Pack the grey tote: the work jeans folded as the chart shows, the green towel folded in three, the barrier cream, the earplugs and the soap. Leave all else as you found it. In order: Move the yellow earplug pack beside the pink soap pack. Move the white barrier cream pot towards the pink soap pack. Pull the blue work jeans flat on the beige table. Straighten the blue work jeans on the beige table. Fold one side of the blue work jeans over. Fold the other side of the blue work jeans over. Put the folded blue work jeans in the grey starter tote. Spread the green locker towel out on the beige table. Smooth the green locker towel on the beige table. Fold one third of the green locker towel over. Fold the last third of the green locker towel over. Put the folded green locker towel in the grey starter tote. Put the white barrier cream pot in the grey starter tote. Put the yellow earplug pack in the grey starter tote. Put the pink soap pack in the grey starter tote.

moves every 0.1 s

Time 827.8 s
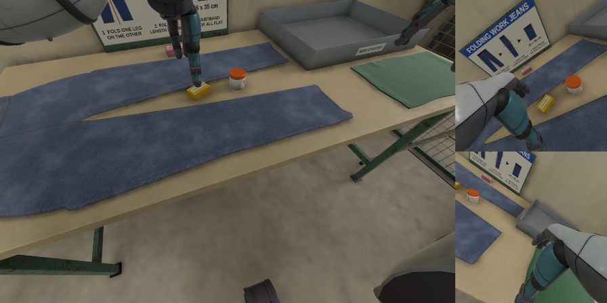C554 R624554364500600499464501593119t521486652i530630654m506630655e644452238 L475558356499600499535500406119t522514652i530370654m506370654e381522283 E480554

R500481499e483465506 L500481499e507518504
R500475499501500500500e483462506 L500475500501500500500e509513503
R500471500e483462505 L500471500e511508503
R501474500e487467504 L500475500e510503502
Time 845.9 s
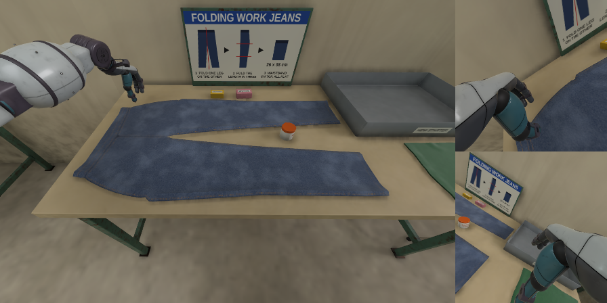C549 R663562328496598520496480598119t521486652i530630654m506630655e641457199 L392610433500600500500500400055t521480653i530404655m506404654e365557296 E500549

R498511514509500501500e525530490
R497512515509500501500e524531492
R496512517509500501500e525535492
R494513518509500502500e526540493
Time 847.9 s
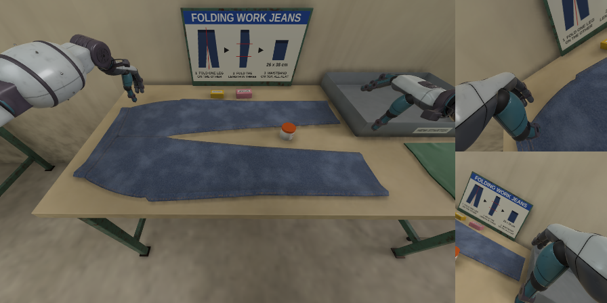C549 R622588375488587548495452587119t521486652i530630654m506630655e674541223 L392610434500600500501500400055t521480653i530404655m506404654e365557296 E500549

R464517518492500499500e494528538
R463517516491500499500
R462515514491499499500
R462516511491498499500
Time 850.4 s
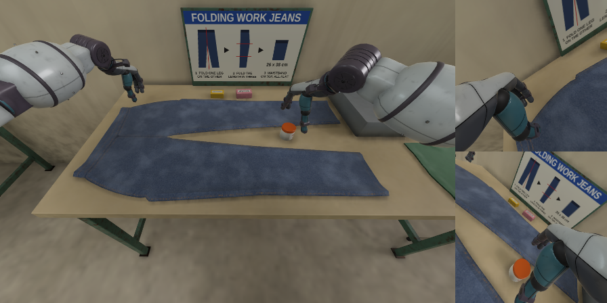C549 R562605381500600500473500596119t521487652i530629654m506630654e652565277 L392610434500600500500500400055t521480653i530404655m506404654e365557296 E500549

R496507499t500504501i500495501
R496509499t500507501i500493501m500494500
R496511499500501501500t500507501i500491500m500493500
R496512499t500507500i500495500m500491500
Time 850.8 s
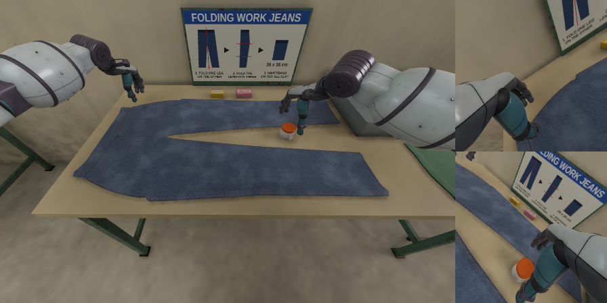C549 R561607381500600500473500596109t522493653i530622655m506624654e651566277 L392610434500600500500500400055t521480653i530404655m506404654e365557296 E500549

R497512499t500508500i500495500m500490500
R499512499t500509500i500495500m500489500
R500512500t500505500i500492500m500495500
R500512500t500504500i500496500m500495500
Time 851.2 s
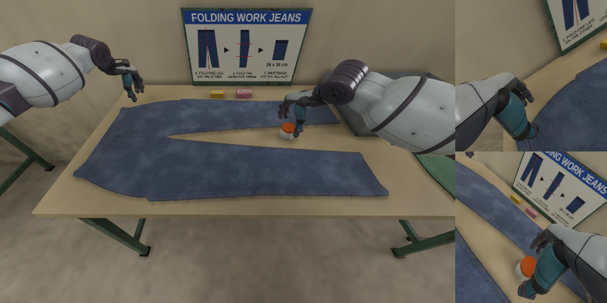C549 R560613380499600500474500597088t522504653i530613655m506611654e651569276 L392610434500600500500500400055t521480653i530404655m506404654e365557296 E500549

R500512500t500504500i500496500m500496500
R500512500i500496500m500495500
R500512500t500504500m500496500
R499510500t500504500i500496500
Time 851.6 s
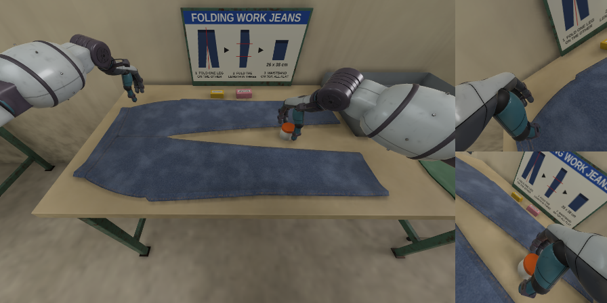C549 R560618380499600500474500597079t522507653i530608655m506606654e651571276 L392610434500600500500500400055t521480653i530404655m506404654e365557296 E500549

R500508500t500504500i500497500
R500505500t500502500i500499500m500499500
Rt500509500i500494500m500496500
Rt500501500i500499500m500499500
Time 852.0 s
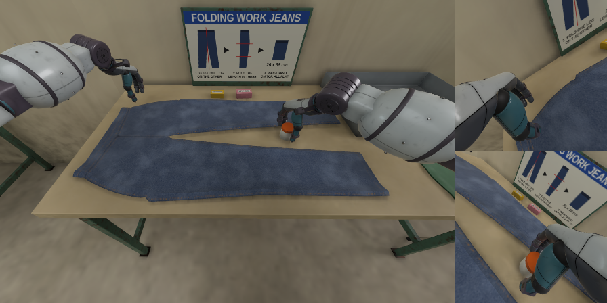C549 R560620380499600500474500597071t522512653i530604655m506604655e650572276 L392610434500600500500500400055t521480653i530404655m506404654e365557296 E500549

R500500500t500505500i500496500m500498500
Rt500497500i500502500m500502500
Rt499500500i500499500m500498500
Rt500503500i500496500m500495500
Rt500508500i500492500m500491500
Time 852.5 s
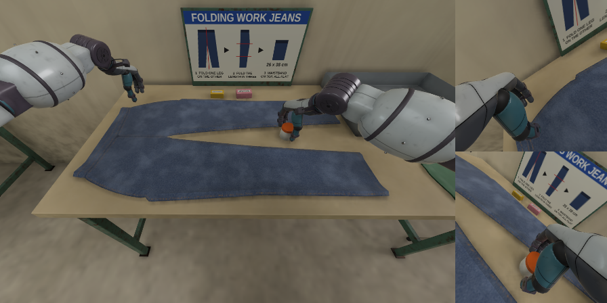C549 R560620380499600500474500597064t521516654i530600655m506600655e650572276 L392610434500600500500500400055t521480653i530404655m506404654e365557296 E500549

Rt500511500i500489500m500489500
Rt500502500i500499500m500499500
Rt500506499i500496499m500498499
Rt501511498i500493499m500497499
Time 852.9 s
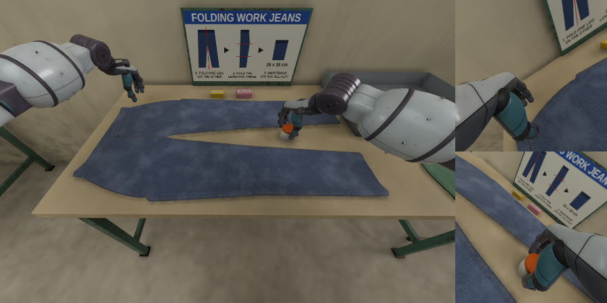C549 R560620380499600500474500597050t522523653i530593654m506594654e650572276 L392610434500600500500500400055t521480653i530404655m506404654e365557296 E500549

Rt501515498i500490499m500494499
Rt500511498i500493499m500494499
Rt500512498i500492499m500492499
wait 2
Ri500494499
Rt500510499i500495499m500494499
Rt500509499i500496499m500495499
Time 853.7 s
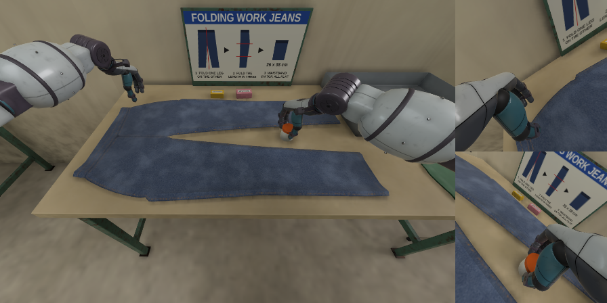C549 R560620380499600500474500597045t522525653i530589654m506592655e650572276 L392610434500600500500500400055t521480653i530404655m506404654e365557296 E500549

Rt500508499i500497499
Rt500507499i500498500m500496499
hold
Rt500512498i500494499m501494499
Rt500513498i500493499
Rt500515497i500492498m501492498
hold
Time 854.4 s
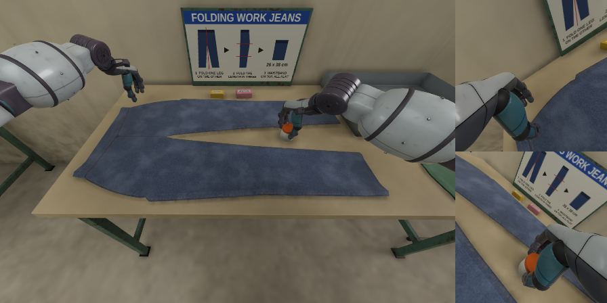C549 R560620380499600500474500597045t522525653i530589654m506592655e650572276 L392610434500600500500500400055t521480653i530404655m506404654e365557296 E500549

hold
R500489501
R500478502e501491503
R501470505e500487506
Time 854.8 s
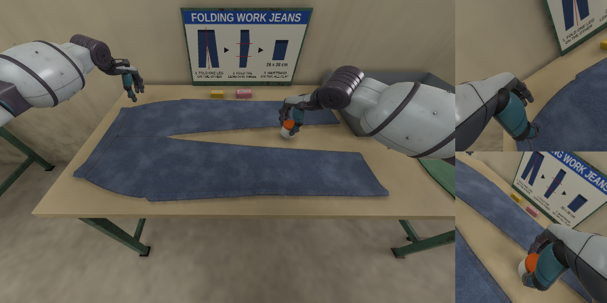C549 R560616381499600500474500597045t522525653i530589654m506592655e650570276 L392610433500600500500500400055t521480653i530404655m506404654e365557296 E500549

R502471508500501499500e498489508
R503480514500503499500e495492511
R503491520500504500500e492499512
R505499528500504500500e489502515
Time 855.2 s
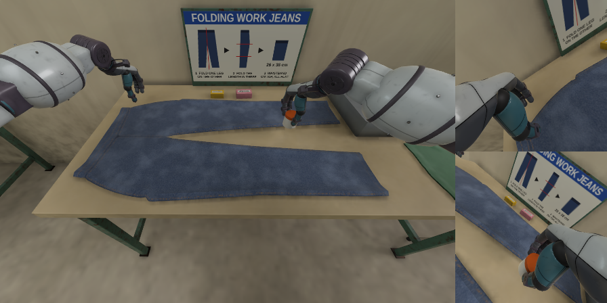C549 R561608388500600500478500598045t522525653i530589654m506592654e649567280 L392611434500600500501500400055t521480653i530404655m506404654e366557296 E500549

R506500535500504500500
R506499542500504500500
R507499547501504500500
R508499552501504500500e476499527
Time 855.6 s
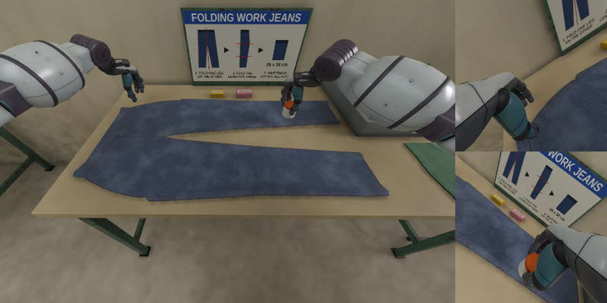C549 R564608405499600499483501599045t522525653i530589654m506592655e641568289 L392610434500600500501500400055t521480653i530404655m506404654e365557296 E500549

R508499555501504499500e472497530
R508498557501504499500e469496531
R507499557501504499500e466497531
R508499556502504500500e464496531
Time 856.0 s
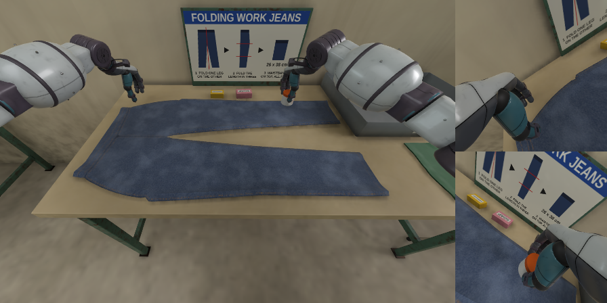C549 R567608426499600499488501599045t522525653i530589654m506592655e628567302 L392610433500600500501500400055t521480653i530404655m506404654e365557296 E500549

R508498555502504499500e462493530
R508498552502505499500e460490529
R506498548502505499500e459489528
R506499542502504499500e461489524
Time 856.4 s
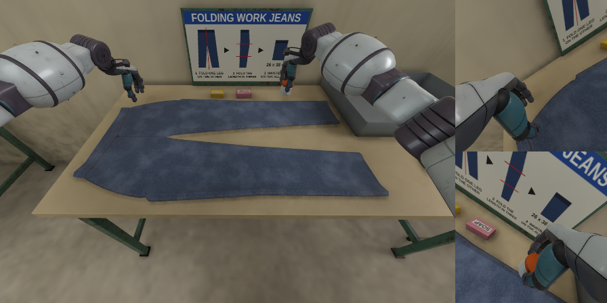C549 R570608450499600499495501600045t522525653i530589654m506592655e610563315 L392610434500600500501500400055t521480653i530404655m506404654e365557296 E500549

R505503536502504499500
R505512528
R504522521501502499500
R503524515
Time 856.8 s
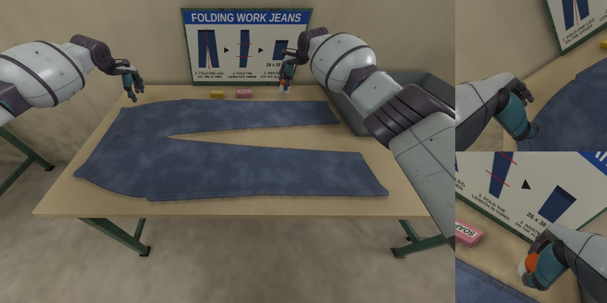C549 R571614460499600499498501600045t522525653i530589654m506592655e595561322 L392610434500600500501500400055t521480653i530404655m506404654e365557296 E500549

R501519510
R501511505502501499500
hold
hold
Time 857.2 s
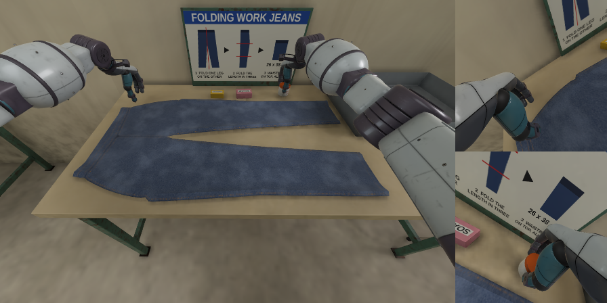C549 R571618462500600500499500600045t522525653i530589654m506592655e591562324 L392611433500600500500500400055t521480653i530404655m506404654e365557296 E500549

hold
hold
R500502500
R500503500
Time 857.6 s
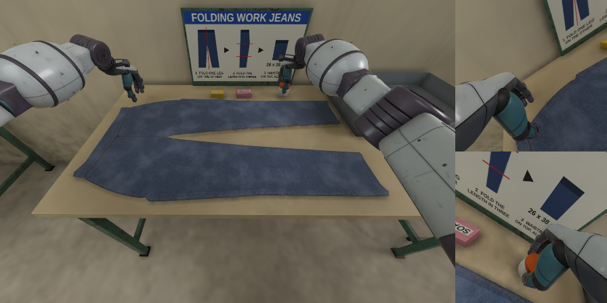C549 R571619462500600501499499600045t522525653i530589654m506592655e591562324 L392610434500600500500500400055t521480653i530404655m506404654e365557296 E500549

R501504499
R500504499
R500504500
R500504500
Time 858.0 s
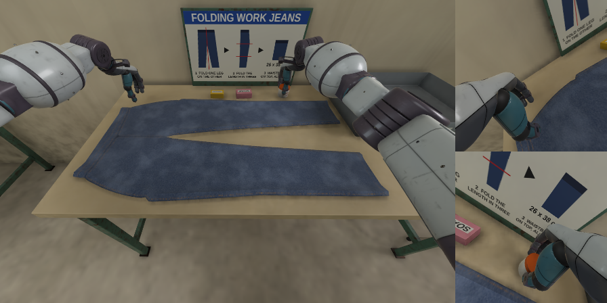C549 R572621462500600500499500600045t522525653i530589654m506592655e591563324 L392610434500600500500500400055t521480653i530404655m506404654e365557296 E500549

R500504500
R500504500
hold
R500500500
hold
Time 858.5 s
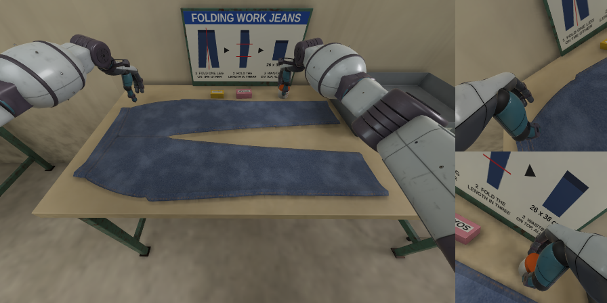C549 R572621462500600501499499600044t522525653i530589654m506592654e591563324 L392610434500600500500500400055t521480653i530404655m506404654e365557296 E500549

hold
hold
Rt501514498i499493499m500492498
hold
Rt501507499i499497499m500496499
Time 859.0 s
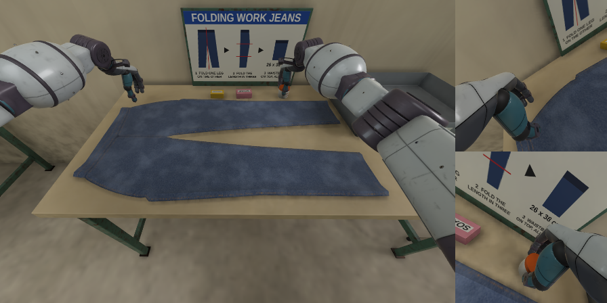C549 R572621462500600501499499600045t522525653i530589654m506592654e591563324 L392610434500600500500500400055t521480653i530404655m506404654e365557296 E500549

Rt499500500i501500500m501500500
Rt500499500m500501500
Ri500501500
Rt500499500i500501500m500501500
Ri500502500m500501500
Rt500495500i500505500m500505500
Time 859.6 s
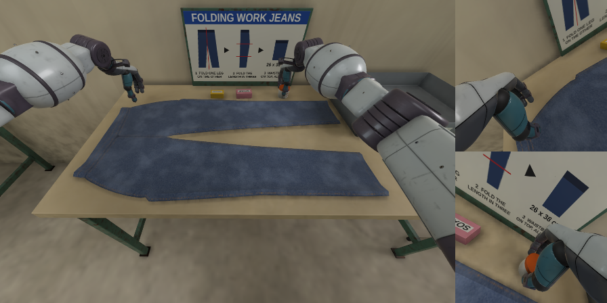C549 R572621462500600501499499600049t522523653i530591654m506594655e591563324 L392610434500600500500500400055t521480653i530404655m506404654e365557296 E500549

Rt500491500i500509500m500508500
Ri499510500m500508500
Rm500504500
hold
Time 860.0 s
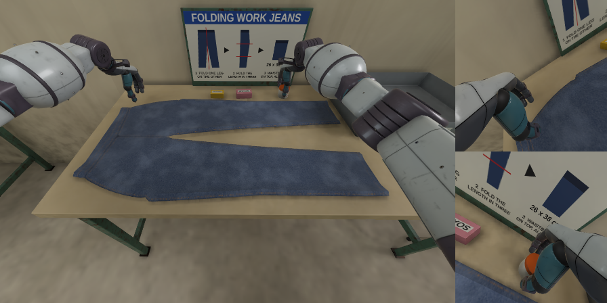C549 R572621462500600501499499600067t522514653i530601654m506602655e591563323 L392610434500600500500500400055t521480653i530404655m506404654e365557296 E500549

hold
hold
hold
R500489500
R500478500499500500500
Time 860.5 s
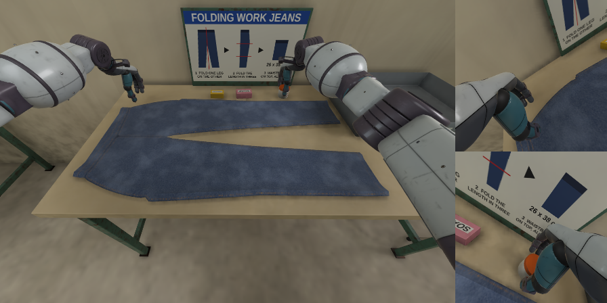C549 R572620462500600500499500600068t522514653i530602654m506602655e591563323 L392611433500600500500500400055t521480653i530404655m506404654e365557296 E500549

R501469499
R503469497t500501500i500499500m500499500
R509475494
R517485491t500503500i500498500m500498500
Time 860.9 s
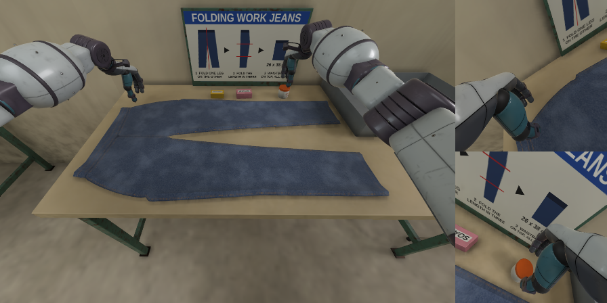C549 R574607461500600500499500600066t522515653i530601654m506602655e594558323 L392610434500600500500500400055t521480653i530404655m506404654e366557296 E500549

R530494485m500499500
R541496482t500507499i500496500m500498499
R545498479t500502500i500498500m500497500e540502481
R544499479t500503500i500498500m500498500
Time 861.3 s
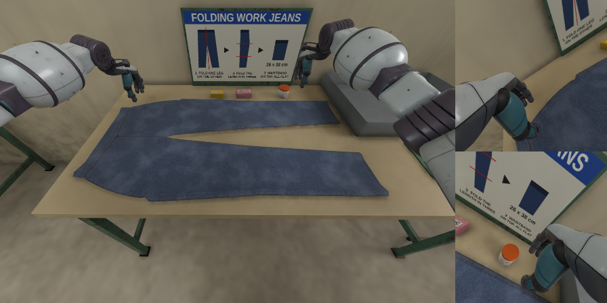C549 R590606453500600500499500600059t522519653i530598654m506599654e609560317 L392610434500600500500500400055t521480653i530404655m506404654e365557296 E500549

R541503479t499499500
R537507481
R533509483t500504500i500497500m500498500
R528510485499500500500t500501500i500499500m500499500
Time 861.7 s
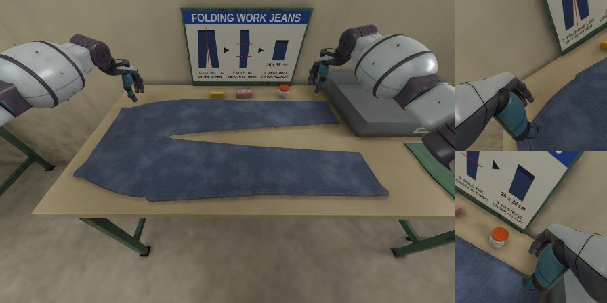C549 R605608446500600500499500600056t521521653i530596654m506598654e621563308 L392610434500600500500500400055t521480653i530404655m506404654e365557296 E500549

R522509488t500502500i500499500m500499500
R515506492t500498500m500499500
R507503496
R503501498
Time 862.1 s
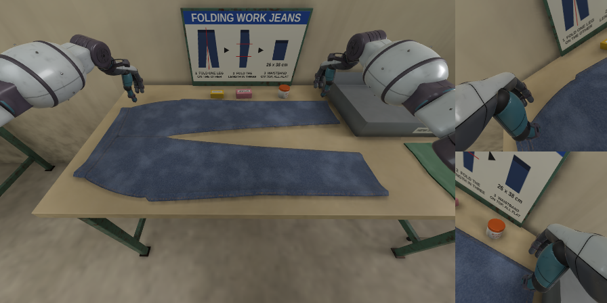C549 R611610443500600500499500600056t521520653i530596654m506597654e626564305 L392610434500600500500500400055t521480653i530404655m506404654e365557296 E500549

R500500500
hold
R500501500 L500501500
R500505499 L500505500
